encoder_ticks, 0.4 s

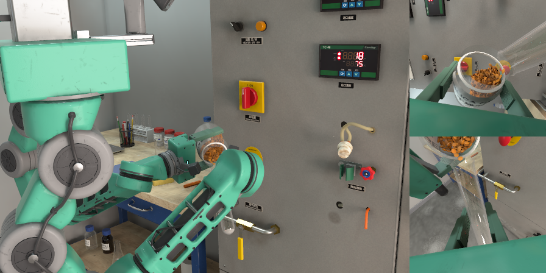R joints 5 -31 44 116 103 -129 -5, 362 -71 233, 24 80 -56, 96 -29 0, 31. L joints -57 -36 42 113 -63 -76 -24, 403 9 343, 98 13 13, 9 28 -95, 79. Torso joints 343. Base. Camera -107 -959 649, 42 87 -25, 89 -45 -4
2105,1697,2549,3371,3218,581,1993,31,1396,1641,2530,3335,1337,1182,1779,79,343,0,0,2048

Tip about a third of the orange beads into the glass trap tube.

2106,1697,2549,3370,3218,581,1993,0,1394,1638,2529,3326,1296,1208,1727,73,343,0,0,2048
